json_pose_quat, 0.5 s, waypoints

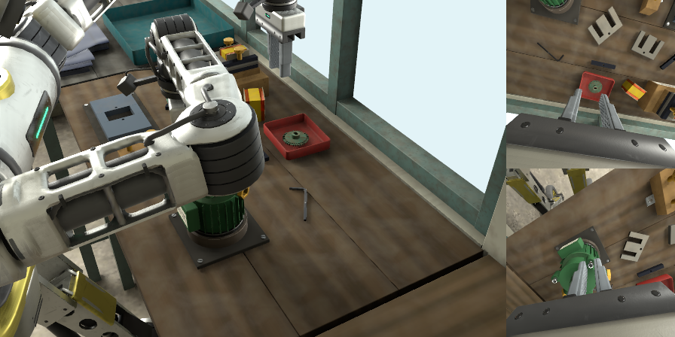R 290 137 160, 0 0 -100, -9 100 0, 15. L 476 322 216, 0 0 -100, -32 95 0, 34. Base. Camera 326 -605 679, 8 79 -60, 99 -12 -3
{"right": {"position": [0.290, 0.137, 0.160], "rotation": [0.001, -0.045, 0.999, 0.002], "gripper": 0.015}, "left": {"position": [0.476, 0.322, 0.216], "rotation": [0.001, -0.164, 0.986, -0.001], "gripper": 0.034}, "base": [0.000, 0.000, 0.000]}

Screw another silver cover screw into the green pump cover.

{"right": {"position": [0.290, 0.137, 0.159], "rotation": [-0.001, 0.232, 0.973, -0.001], "gripper": 0.000}, "left": {"position": [0.475, 0.322, 0.217]}}
